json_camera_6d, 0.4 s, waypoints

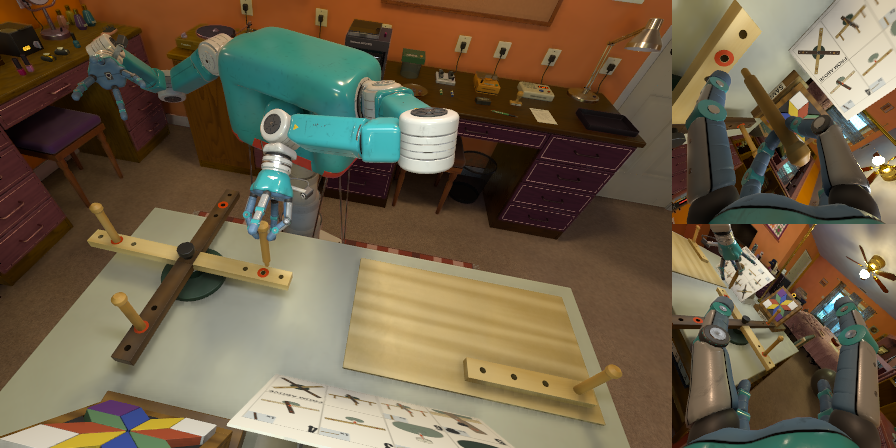R -549 -325 797, 43 72 -55, -90 32 -29, 126, tips 0 -73 123, 72 0 123, 0 72 123, -72 0 123. L -142 21 650, -16 98 -8, 99 16 -4, 10, tips 0 11 122, 75 0 122, 0 -13 122, -85 0 117. Base. Camera 1510, 8 -69 -72
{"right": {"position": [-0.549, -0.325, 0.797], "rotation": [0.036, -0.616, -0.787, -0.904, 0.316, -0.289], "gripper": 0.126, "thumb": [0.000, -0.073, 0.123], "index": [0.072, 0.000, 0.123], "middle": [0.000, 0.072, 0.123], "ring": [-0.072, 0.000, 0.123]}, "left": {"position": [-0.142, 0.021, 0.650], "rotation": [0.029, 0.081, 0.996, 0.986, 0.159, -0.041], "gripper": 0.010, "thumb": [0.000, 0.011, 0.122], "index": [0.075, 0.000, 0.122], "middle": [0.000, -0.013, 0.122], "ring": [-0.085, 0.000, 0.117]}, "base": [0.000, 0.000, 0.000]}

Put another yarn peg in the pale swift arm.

{"right": {"position": [-0.548, -0.325, 0.797], "rotation": [0.037, -0.616, -0.787, -0.903, 0.316, -0.290], "gripper": 0.126, "thumb": [0.000, -0.073, 0.123], "index": [0.072, 0.000, 0.123], "middle": [0.000, 0.072, 0.123], "ring": [-0.072, 0.000, 0.123]}, "left": {"position": [-0.156, 0.031, 0.675], "rotation": [0.034, 0.081, 0.996, 0.985, 0.166, -0.047], "gripper": 0.000, "thumb": [0.000, -0.011, 0.106], "index": [0.075, 0.000, 0.122], "middle": [0.000, 0.019, 0.097], "ring": [-0.085, 0.000, 0.118]}, "base": [0.000, 0.000, 0.000]}
